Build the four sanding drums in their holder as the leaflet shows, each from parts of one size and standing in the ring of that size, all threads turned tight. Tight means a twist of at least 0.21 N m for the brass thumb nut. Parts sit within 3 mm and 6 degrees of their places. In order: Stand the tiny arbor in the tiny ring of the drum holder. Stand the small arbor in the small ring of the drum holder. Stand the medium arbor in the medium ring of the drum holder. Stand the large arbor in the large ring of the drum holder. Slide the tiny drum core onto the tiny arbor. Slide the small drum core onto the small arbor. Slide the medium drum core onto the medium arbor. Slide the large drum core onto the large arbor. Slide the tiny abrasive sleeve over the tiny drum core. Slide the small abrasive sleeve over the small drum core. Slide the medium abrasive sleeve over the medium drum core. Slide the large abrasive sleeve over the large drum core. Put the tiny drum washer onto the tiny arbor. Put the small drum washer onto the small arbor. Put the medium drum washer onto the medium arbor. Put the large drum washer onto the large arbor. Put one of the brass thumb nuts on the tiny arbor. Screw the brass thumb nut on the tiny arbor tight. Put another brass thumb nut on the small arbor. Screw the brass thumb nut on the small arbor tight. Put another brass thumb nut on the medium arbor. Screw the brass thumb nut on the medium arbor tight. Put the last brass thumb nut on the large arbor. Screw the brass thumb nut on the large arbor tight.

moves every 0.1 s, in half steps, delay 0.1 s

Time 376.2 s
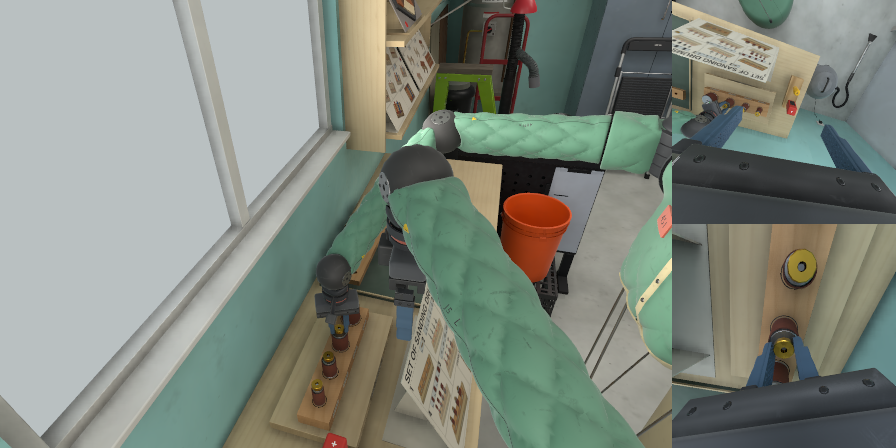C536 R487734440500600501400500491027e569628523 L519625359500600500474500403110e563600246

hold
R503496501500508500500
R503496501500546500500
R503496501500588500500
R503496503500606500500e494510487
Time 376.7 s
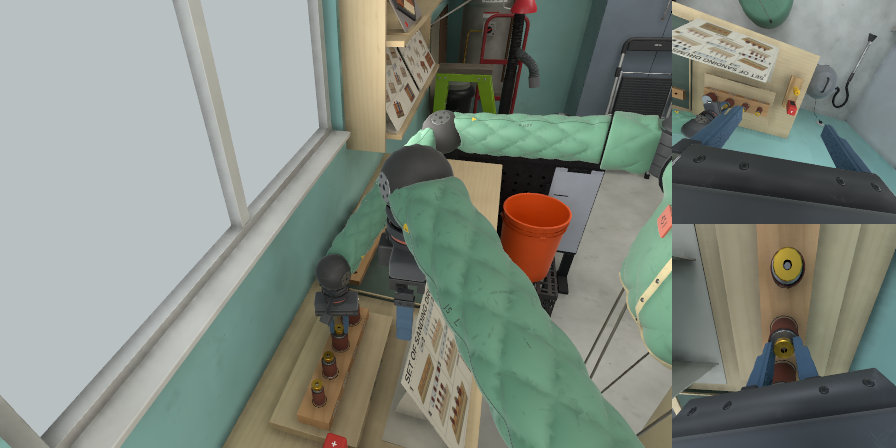C536 R487734440501600501401501515027e569628523 L519625359500600500474500403110e563600246

R503496503500608500500
R503496501500610500500
R503496501500610500500
R503496501500610500500e494504485
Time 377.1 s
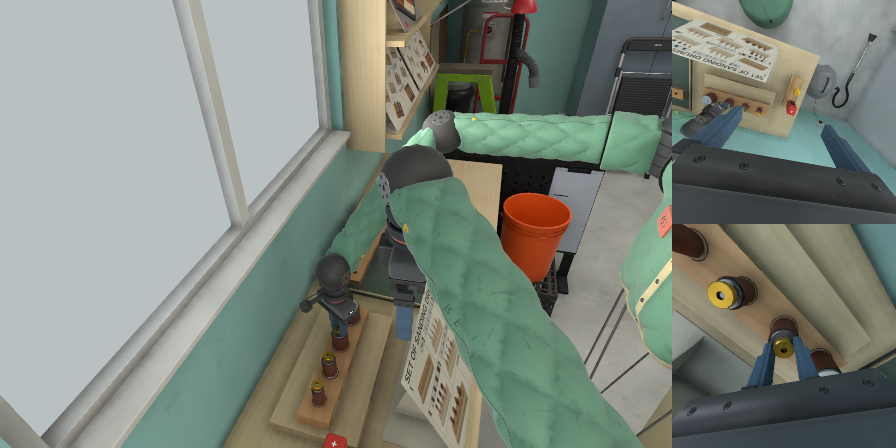C536 R487734440501600500445501583027e569628523 L519625359500600500474500403110e563600246

R503496501500608500500
R503496501500610500500
R503496501500604500500
R503496501500562500500
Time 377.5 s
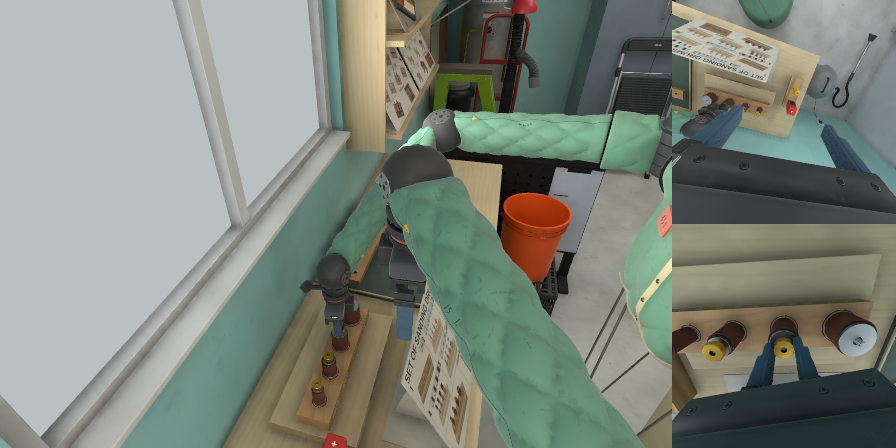C536 R487734440501600499523501597027e569627523 L519625359500600500474500403110e563600246

R503496501500522500500
hold
hold
R503496501500512500500
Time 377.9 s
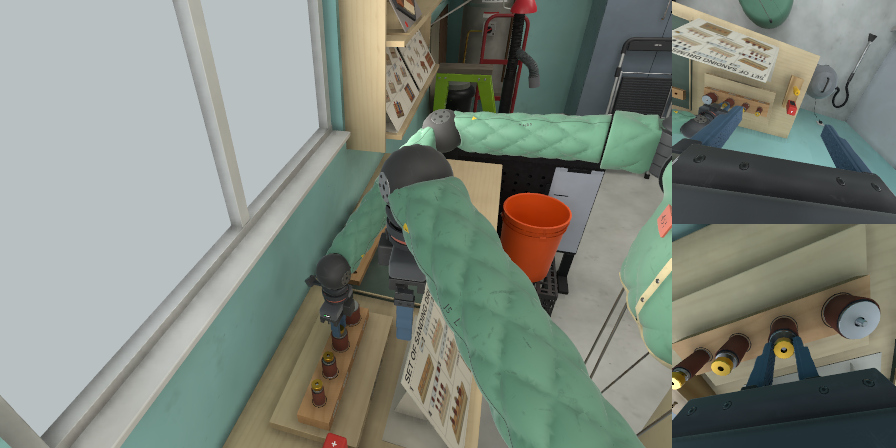C536 R487734440501600499541500591027e569628523 L519625359500600500474500403110e563600246

R503496501500524500500
R503496501500528500500
R503496503500528500500
R503496503500520500500
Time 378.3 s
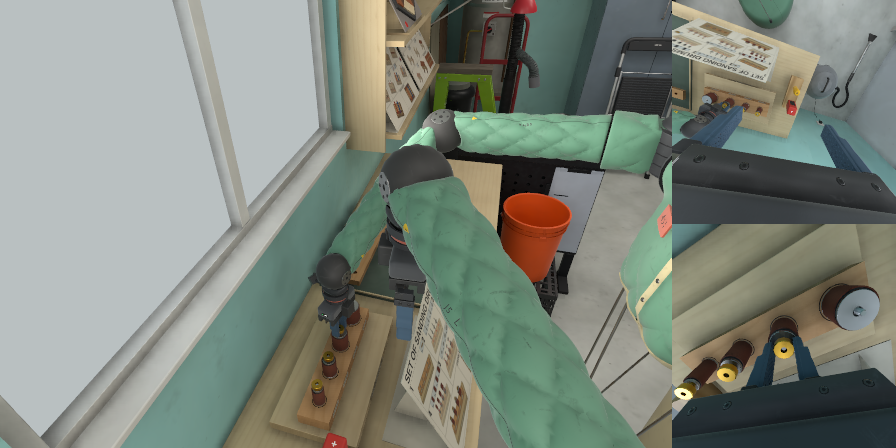C536 R487734440501600499555500583027e569628523 L519625359500600500474500403110e563600246

R503496501500514500500
R503496501500496500500
hold
hold
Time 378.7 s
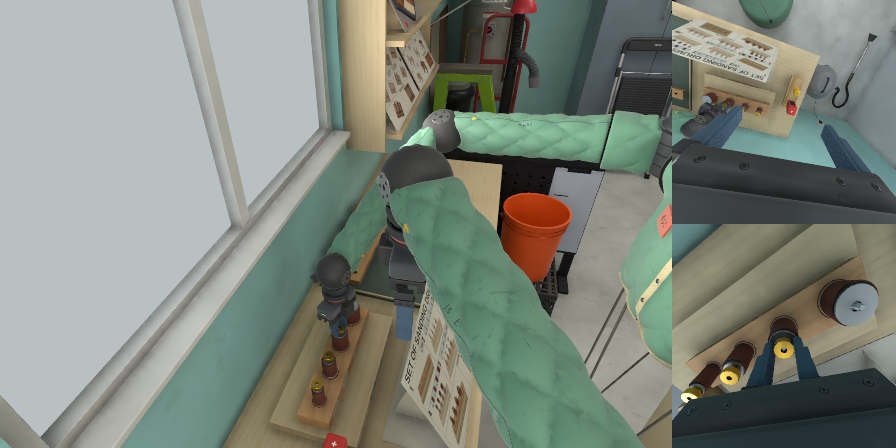C536 R487734440501600499558500581027e569628523 L519625359500600500474500403110e563600246

hold
hold
R503496501500516500500
R503496501500530500500
R503496501500524500500
